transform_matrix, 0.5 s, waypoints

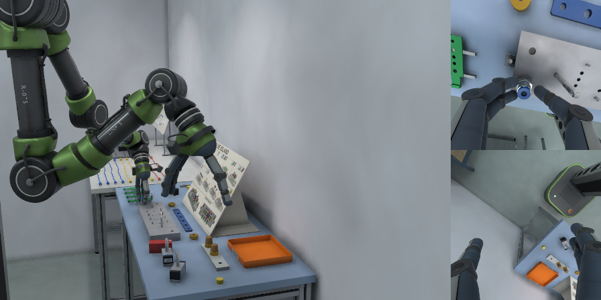R 401 -360 1147, 0 0 -100, -71 71 0, 126, tips 0 -75 146, 12 74 147, -12 74 147. L 396 557 859, -1 0 -100, 14 -99 0, 23, tips 0 21 145, 12 -19 146, -12 -19 147. Base. Camera 175 -1329 1453, 28 94 -21, 96 -29 0
right matrix: -0.709 -0.705 -0.001 0.401 -0.705 0.709 0.000 -0.360 0.000 0.001 -1.000 1.147; gripper: 0.126; thumb: 0.000 -0.075 0.146; index: 0.012 0.074 0.147; middle: -0.012 0.074 0.147
left matrix: 0.990 0.138 -0.005 0.396 0.138 -0.990 0.001 0.557 -0.005 -0.001 -1.000 0.859; gripper: 0.023; thumb: 0.000 0.021 0.145; index: 0.012 -0.019 0.146; middle: -0.012 -0.019 0.147
base: 0.000 0.000 0.000

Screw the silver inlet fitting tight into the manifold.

right matrix: -0.709 -0.705 0.002 0.401 -0.705 0.709 0.002 -0.360 -0.003 0.000 -1.000 1.147
left matrix: 1.000 0.026 0.003 0.395 0.026 -1.000 -0.001 0.557 0.003 0.001 -1.000 0.859; gripper: 0.011; thumb: 0.000 0.015 0.145; index: 0.012 -0.013 0.146; middle: -0.012 -0.014 0.147
